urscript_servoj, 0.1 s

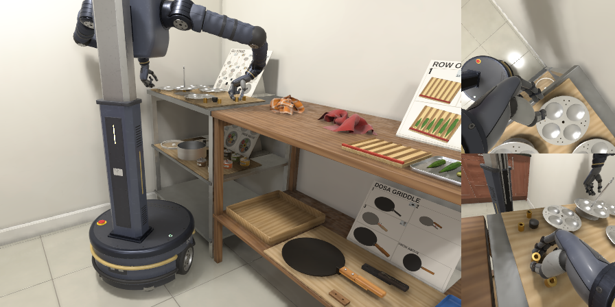R joints 54 66 -79 77 119 -88 -87, 364 -394 879, -42 -5 -91, -13 99 0, 16, tips 15 31 124, 24 61 125, 7 62 125, -10 40 66, -22 39 60. L joints 64 50 -87 113 50 -72 -152, 522 180 915, 68 -41 -61, 38 -51 77, 23, tips 15 -28 124, 24 -66 126, 7 -66 125, -10 -40 66, -21 -40 60. Torso joints 769. Base. Camera -1332 -841 1168, 91 26 -33, 28 -96 2
servoj([0.9406, 1.1578, -1.3830, 1.3402, 2.0837, -1.5329, -1.5233]) # right
rq_move(213) # right
set_thumb([0.015, 0.031, 0.124]) # right
set_index([0.024, 0.061, 0.125]) # right
set_middle([0.007, 0.062, 0.125]) # right
set_ring([-0.010, 0.040, 0.066]) # right
set_little([-0.022, 0.039, 0.060]) # right
servoj([1.1091, 0.8689, -1.5245, 1.9806, 0.8779, -1.2643, -2.6542]) # left
rq_move(195) # left
set_thumb([0.015, -0.028, 0.124]) # left
set_index([0.024, -0.066, 0.126]) # left
set_middle([0.007, -0.066, 0.125]) # left
set_ring([-0.010, -0.040, 0.066]) # left
set_little([-0.021, -0.040, 0.060]) # left
set_torso([0.769])
set_base([0.000, 0.000, 0.0000])

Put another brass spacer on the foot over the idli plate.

servoj([0.9479, 1.1675, -1.3777, 1.3550, 2.0851, -1.5409, -1.5118]) # right
rq_move(255) # right
set_thumb([0.016, 0.047, 0.118]) # right
set_index([0.022, 0.052, 0.122]) # right
set_middle([0.006, 0.054, 0.121]) # right
set_ring([-0.010, 0.040, 0.063]) # right
set_little([-0.021, 0.039, 0.058]) # right
set_ring([-0.010, -0.040, 0.065]) # left
set_little([-0.021, -0.039, 0.059]) # left
set_base([0.000, 0.000, 0.0003])
